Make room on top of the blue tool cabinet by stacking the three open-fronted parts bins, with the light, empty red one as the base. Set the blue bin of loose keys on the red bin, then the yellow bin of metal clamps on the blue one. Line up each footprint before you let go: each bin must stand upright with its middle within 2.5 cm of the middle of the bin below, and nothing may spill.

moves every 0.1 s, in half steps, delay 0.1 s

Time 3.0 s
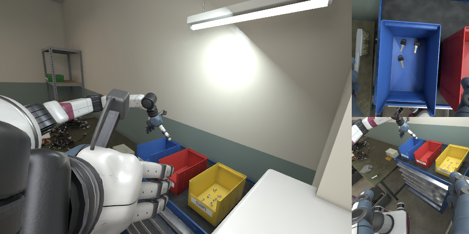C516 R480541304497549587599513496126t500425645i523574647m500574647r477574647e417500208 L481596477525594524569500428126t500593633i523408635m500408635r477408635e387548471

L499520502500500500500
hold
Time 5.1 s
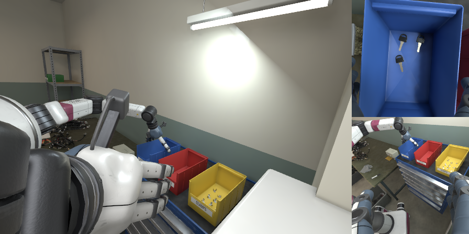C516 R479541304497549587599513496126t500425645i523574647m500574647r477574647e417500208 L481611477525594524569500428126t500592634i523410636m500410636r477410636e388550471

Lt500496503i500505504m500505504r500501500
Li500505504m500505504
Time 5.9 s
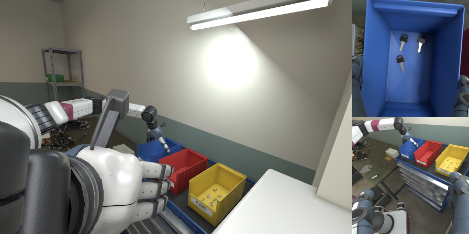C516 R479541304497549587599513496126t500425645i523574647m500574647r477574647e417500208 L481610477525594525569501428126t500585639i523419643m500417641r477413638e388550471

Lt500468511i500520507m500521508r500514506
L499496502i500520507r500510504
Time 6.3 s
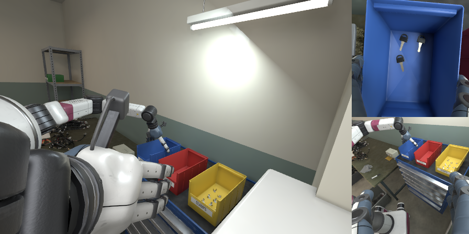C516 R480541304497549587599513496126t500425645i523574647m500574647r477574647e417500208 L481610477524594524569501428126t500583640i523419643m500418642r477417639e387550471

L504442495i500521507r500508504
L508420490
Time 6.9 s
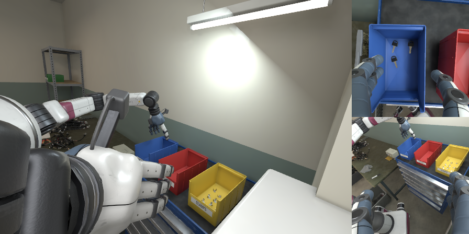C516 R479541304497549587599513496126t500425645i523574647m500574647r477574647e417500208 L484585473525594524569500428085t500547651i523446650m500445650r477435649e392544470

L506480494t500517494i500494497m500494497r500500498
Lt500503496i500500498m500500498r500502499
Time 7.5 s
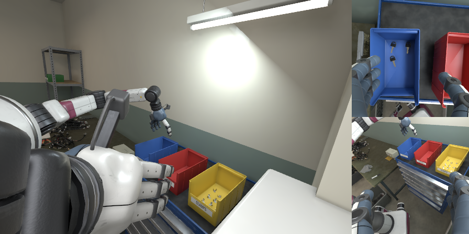C516 R480541304497549587599513496126t500425645i523574647m500574647r477574647e417500208 L485582472525594524569501428099t500558645i523443647m500442647r477439647e394543470

Lt500519499i500483499m500484499r500486499
Lt500526492i500476493m500476493r500476492
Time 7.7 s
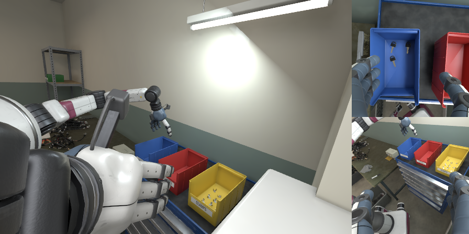C516 R479541304497549587599513496126t500425645i523574647m500574647r477574647e417500208 L485582472525594524569501428119t500569645i523433647m500432647r477431647e394543470

Lt500524488i500475488m500476488r500477488
hold
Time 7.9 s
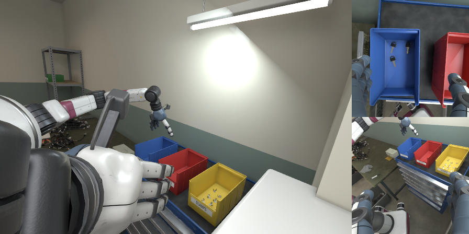C516 R479541304497549587599513496126t500425645i523574647m500574647r477574647e417500208 L485582472525594524569501428126t500583640i523418641m500418641r477417641e394543470

Lt500511492
Lt500506496
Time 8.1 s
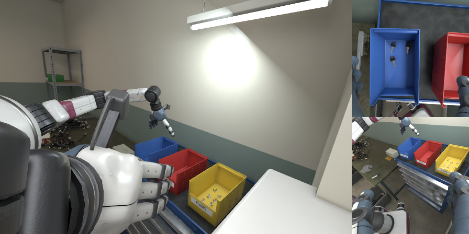C516 R479541304497549587599513496126t500425645i523574647m500574647r477574647e417500208 L485582472525594524569501428126t500590635i523409636m500410636r477409636e394543470

Li500499499
hold
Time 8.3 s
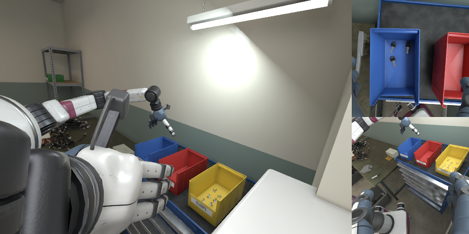C516 R479541304497549587599513496126t500425645i523574647m500574647r477574647e417500208 L485582472525594524569501428126t500594633i523408635m500408635r477408635e394543470

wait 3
L494508504
L488518511500498500500
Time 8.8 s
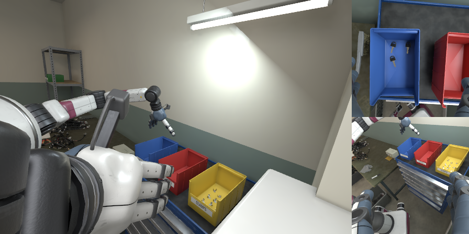C516 R480541304497549587599513496126t500425645i523574647m500574647r477574647e417500208 L485583472525594524569501428126t500594633i523408635m500408635r477408635e393543470

L482530517500496500500
L478538522500494500500
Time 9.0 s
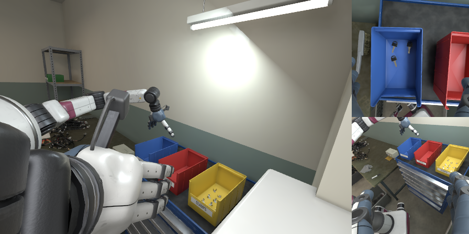C516 R479541304497549587599513496126t500425645i523574647m500574647r477574647e417500208 L483586474524594525570501429126t500594633i523408635m500408635r477408635e391545470

L477540526500494500500
L477542524498494499500
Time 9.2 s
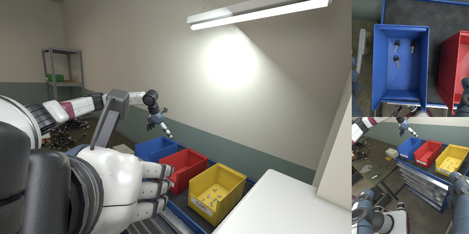C516 R479541304497549587599513496126t500425645i523574647m500574647r477574647e417500208 L481590477524594525572501431126t500594633i523408635m500408635r477408635e388547471

L481546519
L485550514500498500500
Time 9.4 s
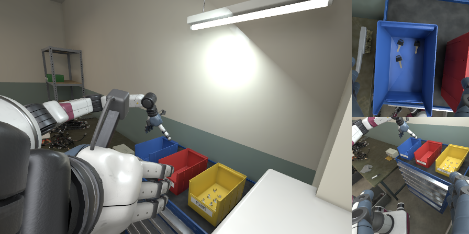C516 R479541304497549587599513496126t500425645i523574647m500574647r477574647e417500208 L478595479523594525573500432126t500594633i523408635m500408635r477408635e386549471

L494550506
L497552501
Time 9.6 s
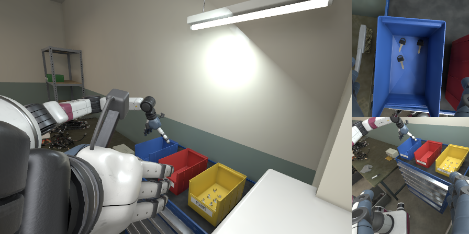C516 R479541304497549587599513496126t500425645i523574647m500574647r477574647e417500208 L477601480523594525573500432126t500594633i523408635m500408635r477408635e385550471

L500548500
L499542502
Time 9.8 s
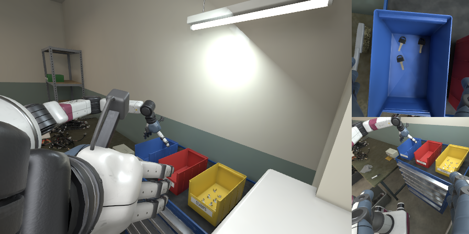C516 R479541304497549587599513496126t500425645i523574647m500574647r477574647e417500208 L477606480523594525573500432126t500594633i523408635m500408635r477408635e385551471

L500528500
L500518500
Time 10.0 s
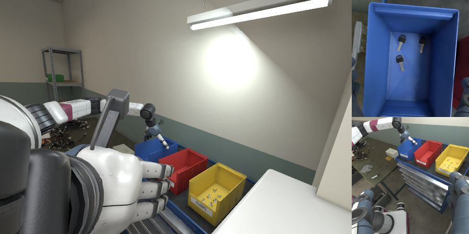C516 R479541304497549587599513496126t500425645i523574647m500574647r477574647e417500208 L477609480523594525573500432126t500594633i523408635m500408635r477408635e385551471

L500508500
hold
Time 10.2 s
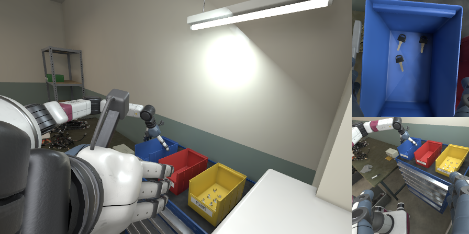C516 R479541304497549587599513496126t500425645i523574647m500574647r477574647e417500208 L477610480523594525573500432126t500594633i523408635m500408635r477408635e385551471

hold
Lt500494505i500506504m500505504r500505504
hold
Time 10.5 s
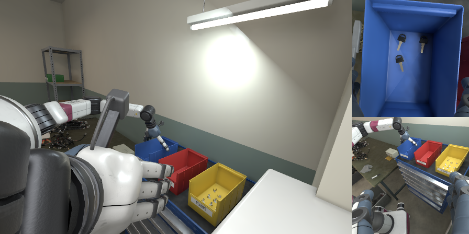C516 R479541304497549587599513496126t500425645i523574647m500574647r477574647e417500208 L477610480523594525573500432126t500593634i523409636m500409636r477409635e385551471

Lt500493505i500505504m500505504r500505504
Lt500491506i500504503m500506504r500506504
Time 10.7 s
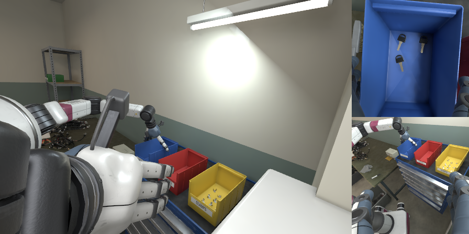C516 R479541304497549587599513496126t500425645i523574647m500574647r477574647e417500208 L477610480523594525573500432126t500589637i523413638m500413639r477412638e385551471

Lt500492505i500504503m500506504r500501500
Lt500498501i500505503m500506503
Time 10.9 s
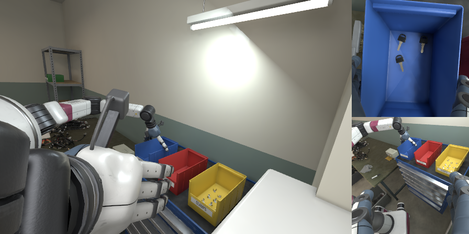C516 R479541304497549587599513496126t500425645i523574647m500574647r477574647e417500208 L477610480523594525573500432126t500586639i523415640m500415640r477412638e385551471

Li500505503m500501500
Lt500493504i500502501m500504502r500503502
Lt500480509i500507503m500510505r500508505
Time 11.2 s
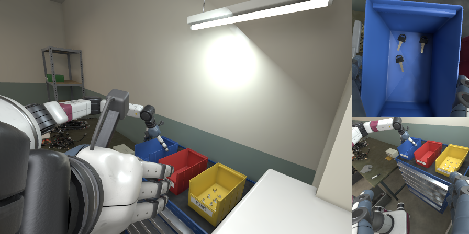C516 R479541304497549587599513496126t500425645i523574647m500574647r477574647e417500208 L477610480523594525573500432126t500586639i523417641m500415640r477413638e385551471

Lt500467511i500513505m500516507r500514507
L500496500t500464511i500516506m500519508r500516507
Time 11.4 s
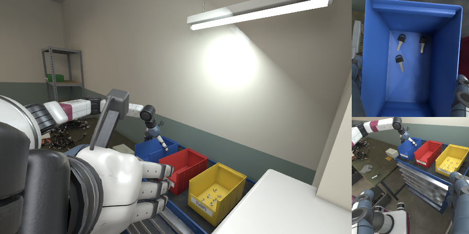C516 R479541304497549587599513496126t500425645i523574647m500574647r477574647e417500208 L477610480523594525573500432126t500583641i523417641m500416640r477414639e385551471

L500486500i500517506
L502466501m500520508
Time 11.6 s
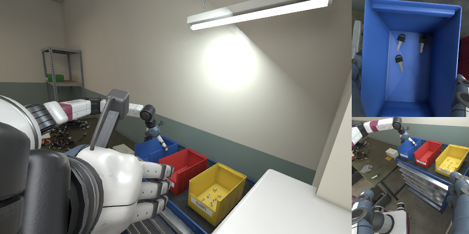C516 R480541304497549587599513496126t500425645i523574647m500574647r477574647e417500208 L477609480523594525573500432126t500581641i523417641m500416640r477415639e385551471

L503440497i500518507m500521508
L508418490t500468509
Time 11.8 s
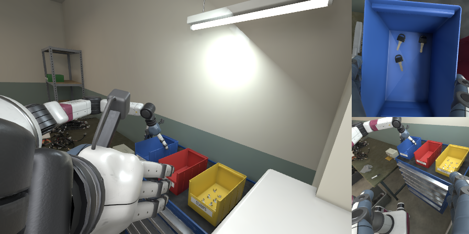C516 R480541304497549587599513496126t500425645i523574647m500574647r477574647e417500208 L478604480523594525573500432126t500581641i523417641m500416640r477415639e385551471

L514404484
L520400479
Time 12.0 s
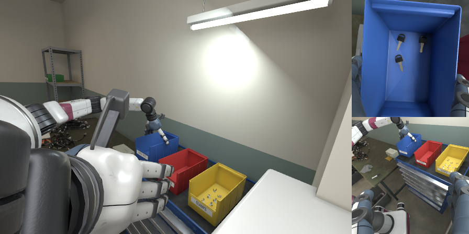C516 R479541304497549587599513496126t500425645i523574647m500574647r477574647e417500208 L479594478523594525573500432126t500581641i523417641m500416641r477415639e387549471

L526402473
L535412463
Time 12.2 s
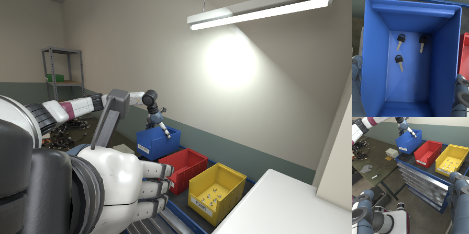C516 R480541304497549587599513496126t500425645i523574647m500574647r477574647e417500208 L482584476523594525573500432126t500581641i523417641m500416641r477415639e391545470

L548426451
L558444439
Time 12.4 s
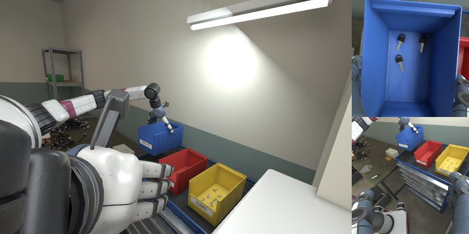C516 R479541304497549587599513496126t500425645i523574647m500574647r477574647e417500208 L486576471523594525573500432126t500581641i523417641m500416641r477415639e397539469

L565466431
L568486428
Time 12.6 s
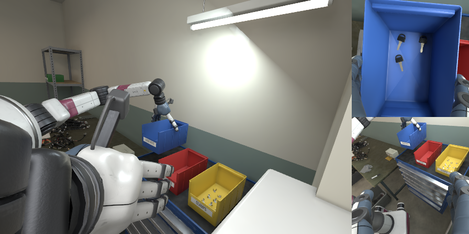C516 R480541304497549587599513496126t500425645i523574647m500574647r477574647e417500208 L493572464523594525573500432126t500581641i523417641m500416641r477415639e404534466

L570500429e571472465
L570506429
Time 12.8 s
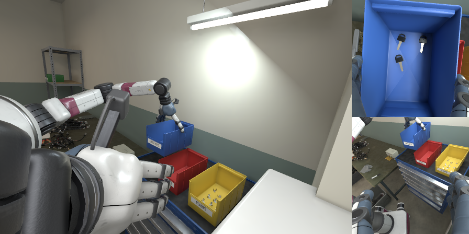C516 R479541304497549587599513496126t500425645i523574647m500574647r477574647e417500208 L501572456523594525574500432126t500581641i523417641m500416641r477415639e412530462

L570510431501502498500
L561512436i500518507m500522508r500514506
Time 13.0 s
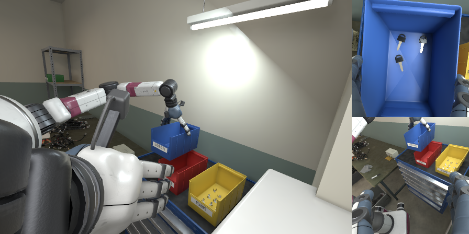C516 R480541304497549587599513496126t500425645i523574647m500574647r477574647e417500208 L509573449523594525573500432126t500581641i523417641m500416641r477415639e420528457

L549514447
L536512461
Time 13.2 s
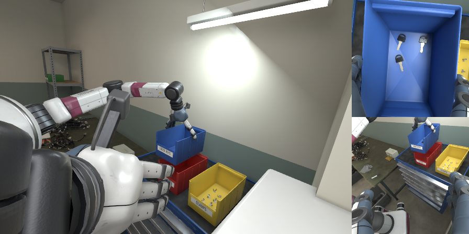C516 R480541304497549587599513496126t500425645i523574647m500574647r477574647e417500208 L514575443523594525573500432126t500582641i523418641m500416641r477415639e425527453

L523510476
L510506489
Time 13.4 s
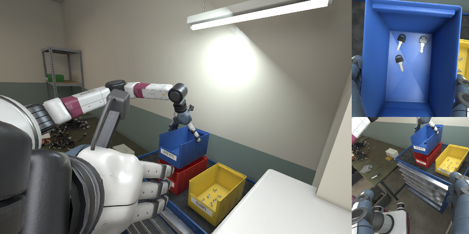C516 R480541304497549587599513496126t500425645i523574647m500574647r477574647e417500208 L517576440523594525573500432126t500582641i523418641m500416641r477415639e428527451

L501500496
hold
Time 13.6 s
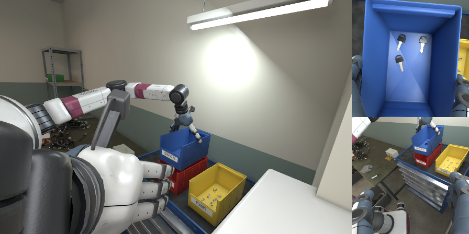C516 R480541304497549587599513496126t500425645i523574647m500574647r477574647e417500208 L518577439524594525573500432126t500582641i523418641m500416641r477415639e429527450

Lt500468510r500512506
L500498500
hold
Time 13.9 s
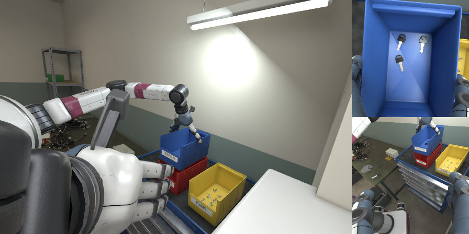C516 R480541304497549587599513496126t500425645i523574647m500574647r477574647e417500208 L518576439524594525573500432126t500582641i523418641m500416641r477415639e429527450

L501502498500502500500
L499506497
L499508497
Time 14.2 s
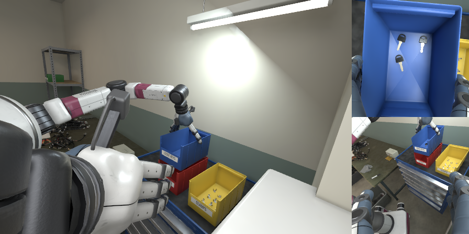C516 R480541304497549587599513496126t500425645i523574647m500574647r477574647e417500208 L518577439524594525572500431126t500582641i523418642m500417641r477415639e429527451

L498506499
L500504500
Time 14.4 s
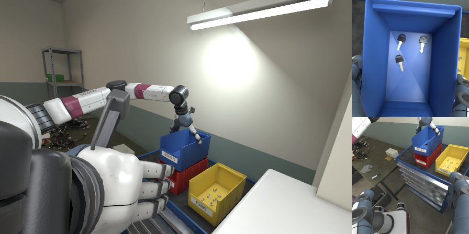C516 R480541304497549587599513496126t500425645i523574647m500574647r477574647e417500208 L518578439524594525572500431126t500582641i523418642m500417641r477415639e429527451

L500504500
hold
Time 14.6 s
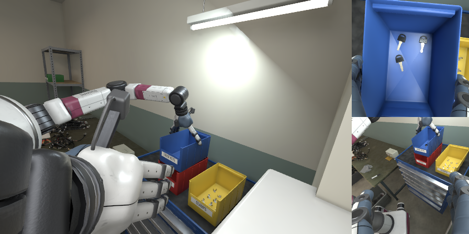C516 R480541304497549587599513496126t500425645i523574647m500574647r477574647e417500208 L518579439524594525572500431126t500582641i523418642m500417641r477415639e429527451

hold
hold
L500498500t500468510m500522509
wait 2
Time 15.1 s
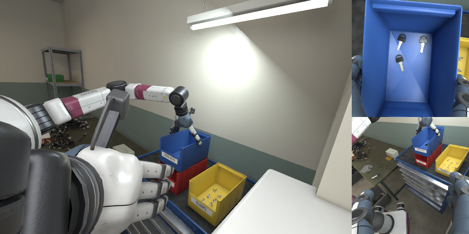C516 R480541304497549587599513496126t500425645i523574647m500574647r477574647e417500208 L518579439524594525572500431126t500582641i523418642m500416641r477415639e429527451

Lm500523508r500511505
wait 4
L500500500t500478508i500512505m500516506r500507503
Lt500494503i500503502m500504502r500502501
Lt500501500i500499500m500499500r500499500
Lt500502499i500498499m500498499r500498499
Lt500502498i500497497m500497498r500497498
Lt500504497i500496496m500496497r500496497
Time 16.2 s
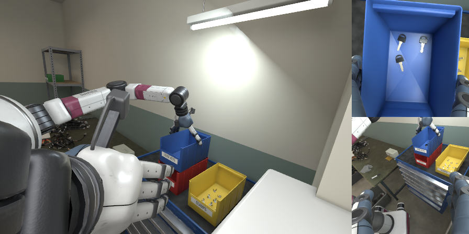C516 R479541304497549587599513496126t500425645i523574647m500574647r477574647e417500208 L518579439524594525572500431126t500585639i523416641m500414640r477413638e429527451

Lt500509493i500493495m500494495r500491495
Lt500508494i500494496r500495497
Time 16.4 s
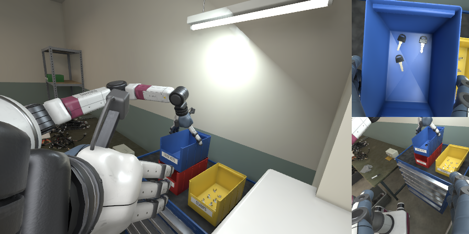C516 R479541304497549587599513496126t500425645i523574647m500574647r477574647e417500208 L518579439524594525572500431126t500587638i523413638m500412638r477410636e429527451

Lt500505496r500499499
Lm500499499r500503501
